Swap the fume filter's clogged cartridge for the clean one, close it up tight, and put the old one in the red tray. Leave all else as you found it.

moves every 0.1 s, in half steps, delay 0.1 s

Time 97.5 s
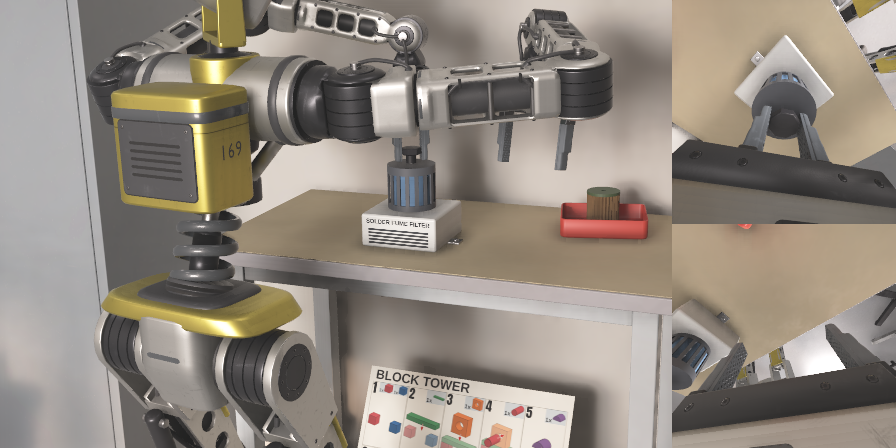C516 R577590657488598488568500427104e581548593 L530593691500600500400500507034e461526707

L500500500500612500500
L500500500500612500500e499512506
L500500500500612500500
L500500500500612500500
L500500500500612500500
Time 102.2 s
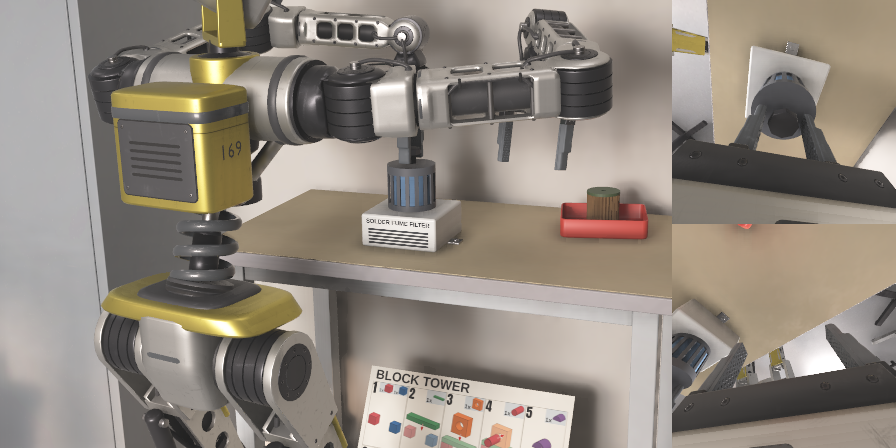C516 R577590657488598488568500427104e581548593 L530593692500600500524500597046e461533711

L500500500500388500500
L500500500500388500500
L500500500501388498500
L500500500501388498500e498476490
L500500500500388500500
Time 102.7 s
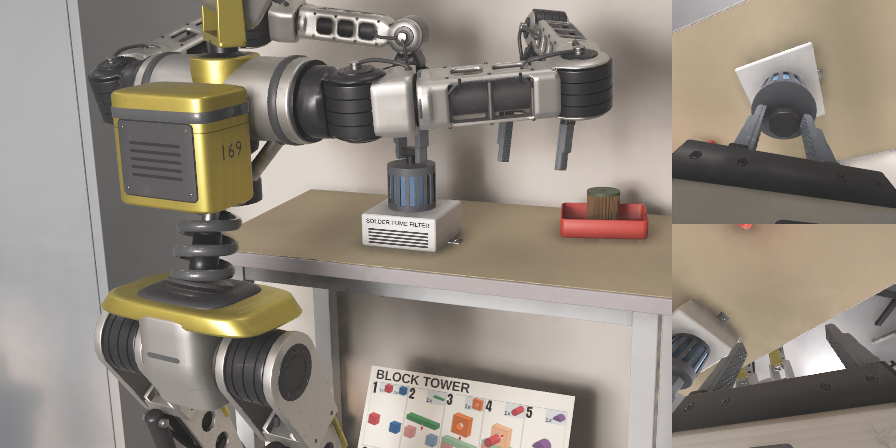C516 R577590657488598488568500427104e581548593 L530593692500600500428500569046e461529709

L500498500500388500500
L500500500500388500500
L498500499500388500500
L500500500498388499500
L500500500498398499500
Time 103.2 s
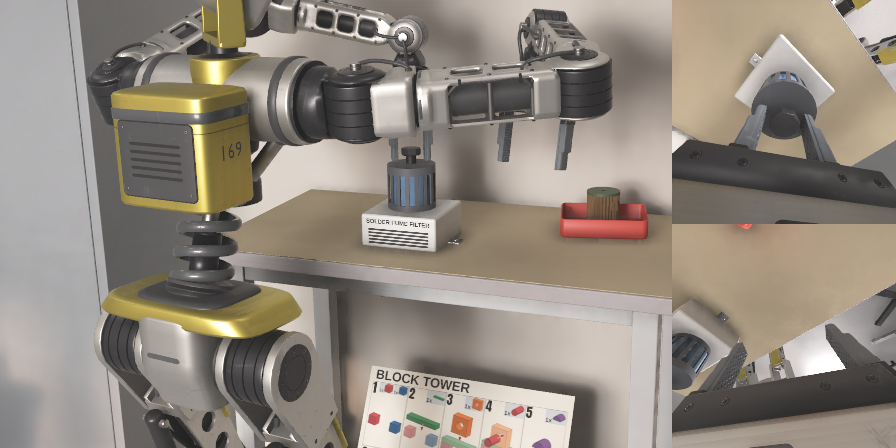C516 R577590657488598488568500427104e581548593 L530593691500600500404500473046e461524706

L500500500500416500500
L500500500500444500500
L500500500500476500500
hold
hold
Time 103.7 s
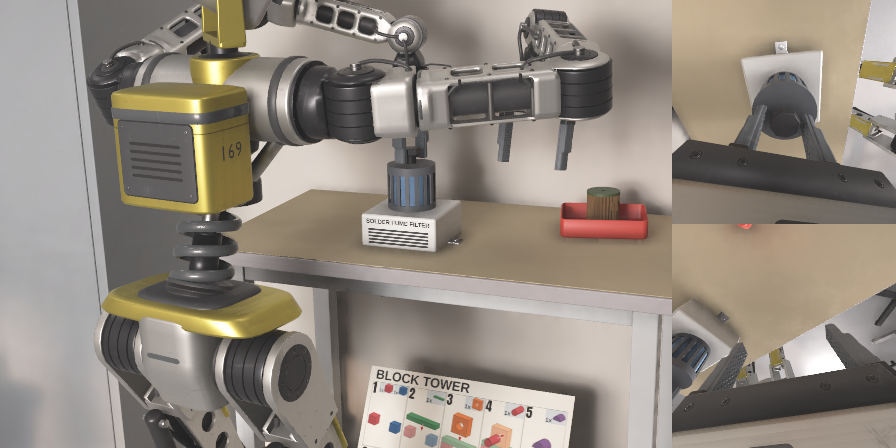C516 R577590657488598488568500427104e581548593 L530593692500600500431500427046e461521704

L500500500500500500474
hold
hold
hold
L500500500500514500500
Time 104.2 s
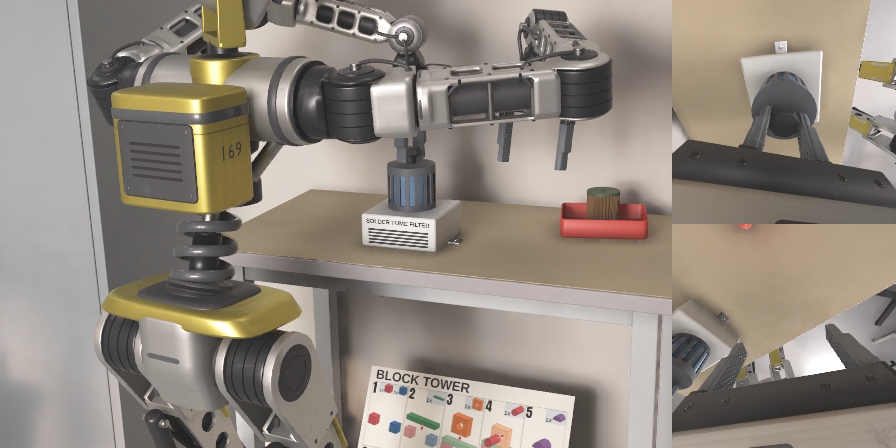C516 R577590657488598488568500427104e581548593 L530593692500600500431500427034e461521704

L500500500500540500500
L500500500500570500500
L500500500500594500500
L500500500500608500500
L500500500500612500500
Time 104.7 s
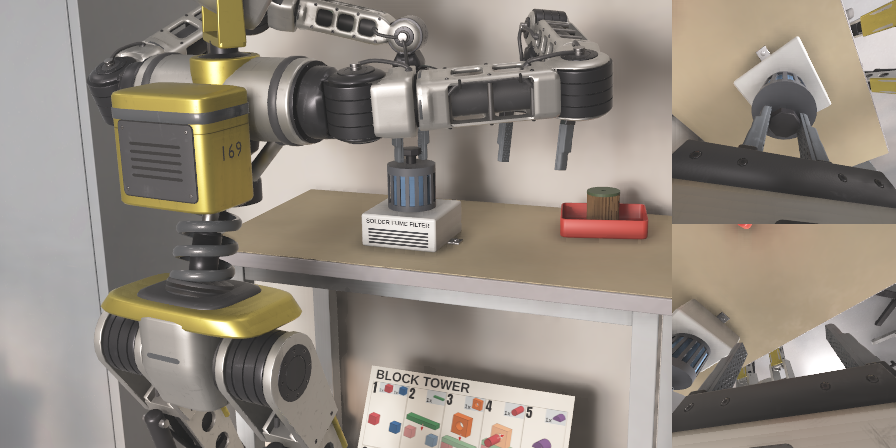C516 R577590657488598488568500427104e581548593 L530593692500600500401500487034e461525707

L500500500500612500500
L500500500500612500500
L500500500500612500500
L500500500500612500500
L500500500500612500500e500510504
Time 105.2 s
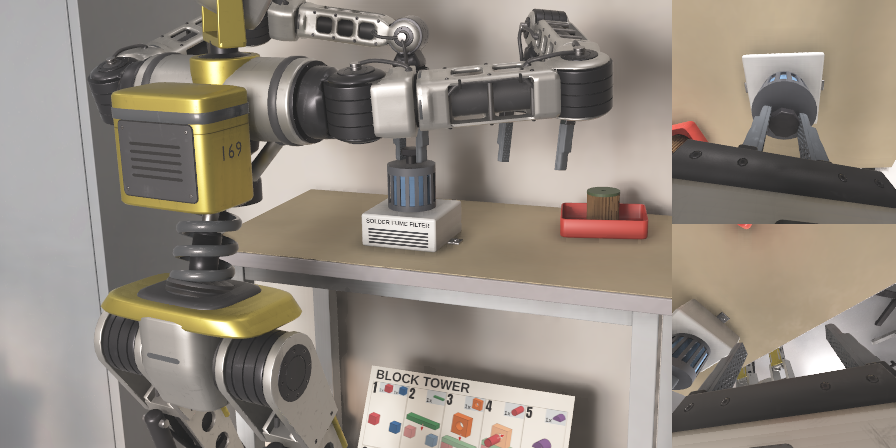C516 R577590657488598488568500427104e581548593 L530593692500600500438500579034e461531710

L500500500502612501500
L500500500500612500500
L500500500500612500500
L499500502500612500500
L499500502501612498500
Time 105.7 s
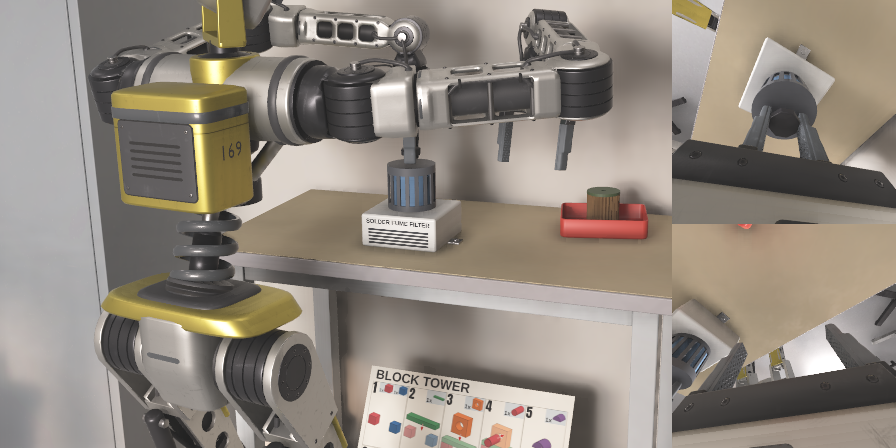C516 R577590657488598488568500427104e581548593 L530593691500600500537500593034e461534711

L499500502501612498500
L499500502502612501500
L499500502502614501500
L499500502501614498500
L499500502501612498500
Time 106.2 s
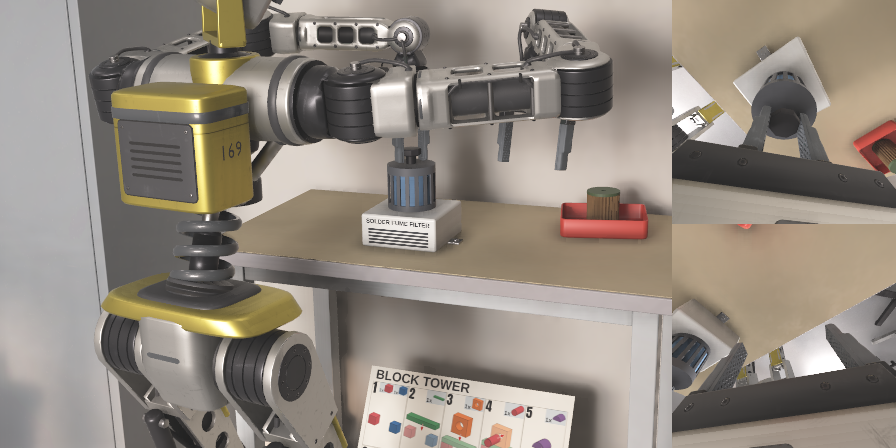C516 R577590657487598488568500427104e581548593 L530593691500600500599500514034e461538712

L499500502501612498500
L501500503500612500500
L501500503500612500500
L501500503501612498500
L501500503501612498500
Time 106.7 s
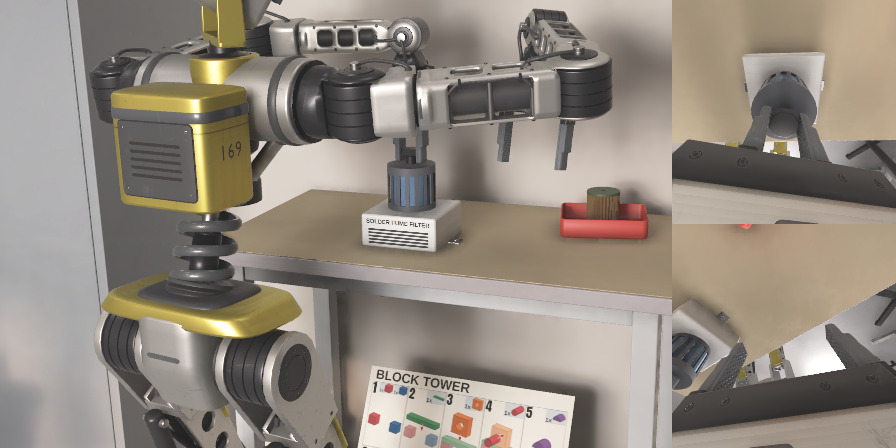C516 R577590657488598488568500427104e581548593 L530593691500600500562500422034e461541712

L502500501500602500500
L502500501500584500500
L502500501500556500500
L502500501500526500500
hold
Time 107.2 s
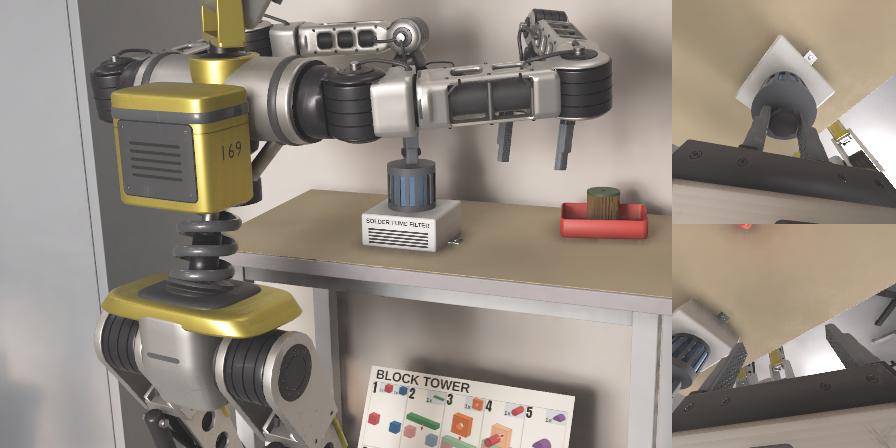C516 R577590657488598488568500427104e581548593 L530593691500600500503500400034e461542713

hold
L502500501500500500512
hold
hold
hold
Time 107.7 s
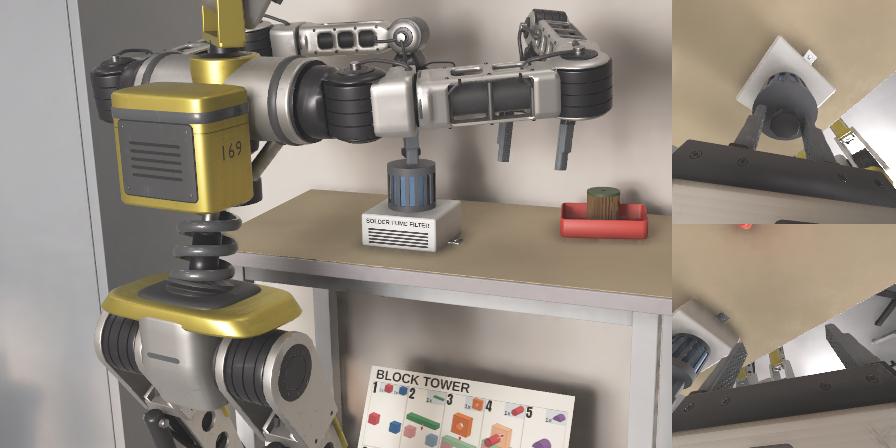C516 R577590657488598488568500427104e581548593 L530593692500600500502500400046e461542713

L501500498500494500500
L500500500500472500500
L500500500500444500500
L500498500500416500500e496490500
L500498500500398500500
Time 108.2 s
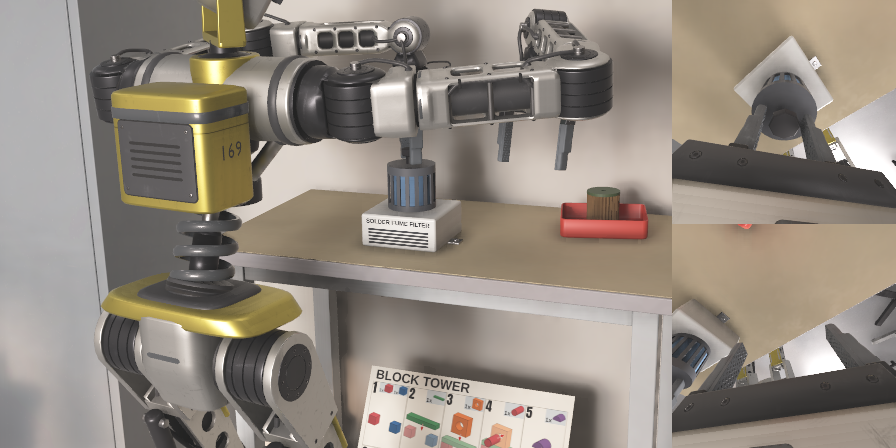C516 R577590657488598488568500427104e581548593 L530593692500600500540500408046e461541712

L500500500500390500500
L500502500500388500500
L500500500501388498500
L500500500501388498500
L498500499498388499500e496486500
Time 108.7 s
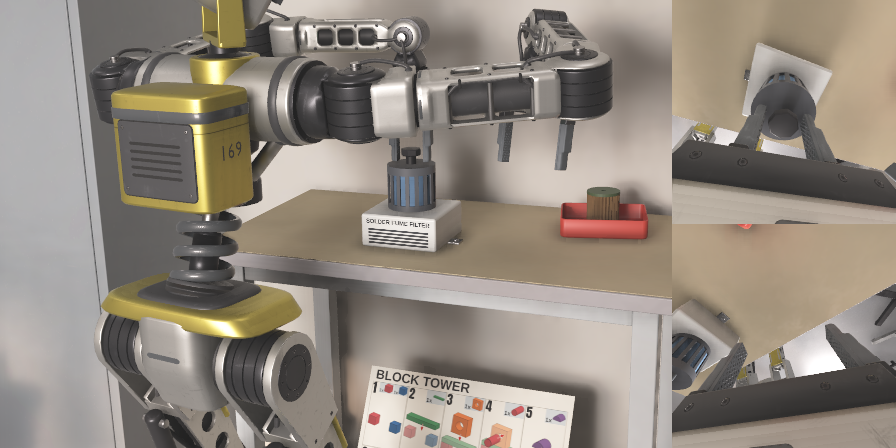C516 R577590657488598488568500427104e581548593 L530593692500600501599500487046e461539712

L498500499498388499500
L500500500500388500500
L500500500500388500500
L500500500500388500500
L500500500500388500500
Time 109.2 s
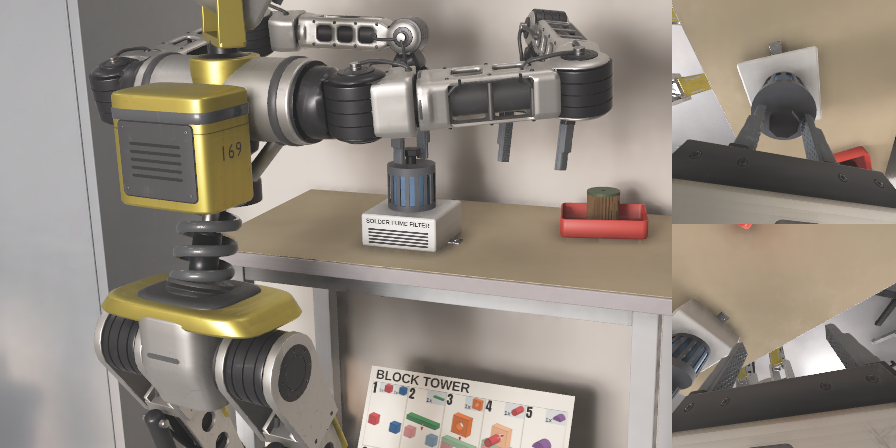C516 R577590657488598488568500427104e581548593 L530593692500600500561500579046e461536711

L500500500500388500500
L500500500500388500500
L500500500500388500500e499480493
L500500500500388500500
L500500500500388500500
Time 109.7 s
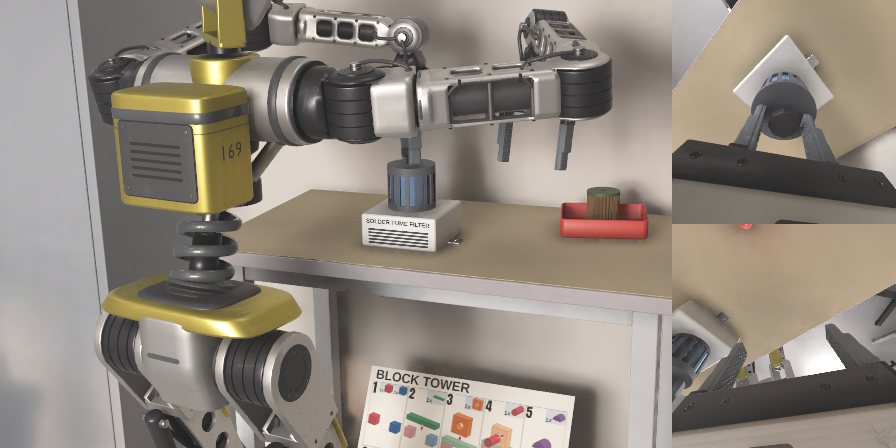C516 R577590657488598488568500427104e581548593 L530593691500600500462500593046e461531710

L500500500500388500500
L500500500500388500500
L500500500500388500500
L500498500500388500500
L500500500500388500500
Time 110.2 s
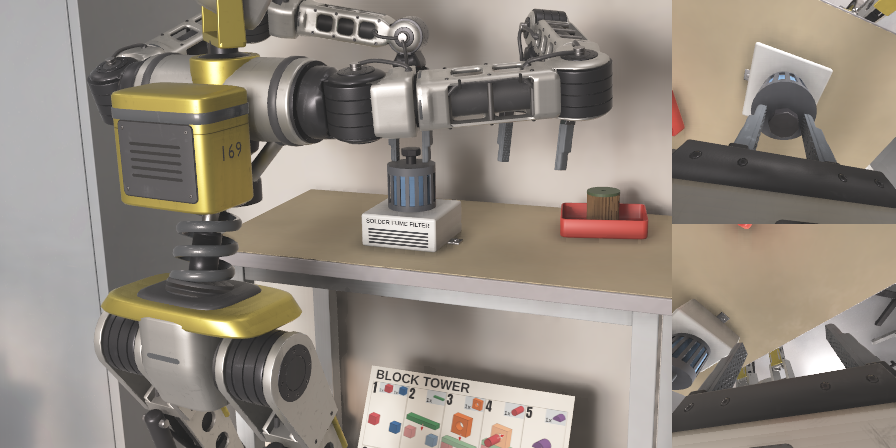C516 R577590657488598488568500427104e581548593 L530593692500600500401500514046e461527708

L500500500500388500500
L500500500500392500500
L500500500500408500500e501476485
L500500500500428500500
L500500500500458500500
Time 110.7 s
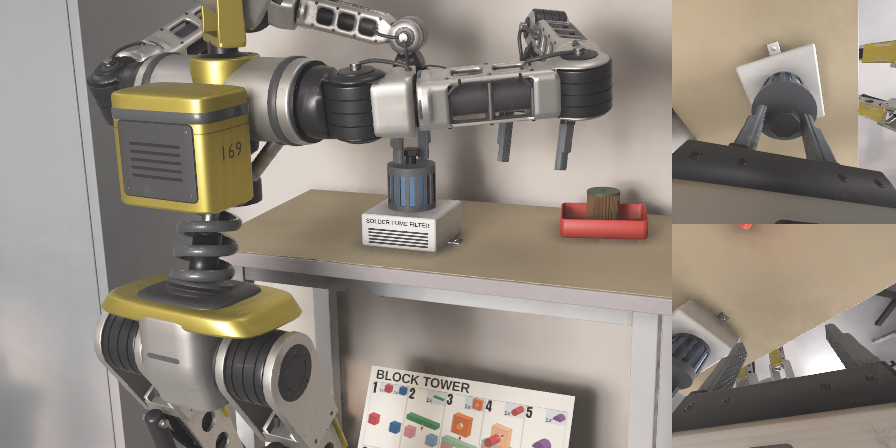C516 R577590657488598488568500427104e581548593 L530593692500600500427500432046e461522705

hold
hold
L500500500500502500474
hold
L500500500500500500500
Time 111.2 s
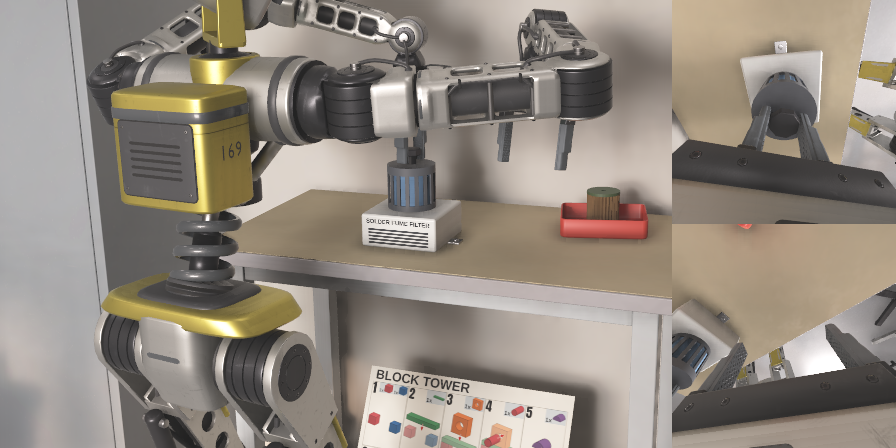C516 R577590657488598488568500427104e581548593 L530593691500600500431500427034e461521704

hold
L500500500500504500500
L500500500500528500500
L500500500500556500500
L500500500500582500500
L500500500500602500500
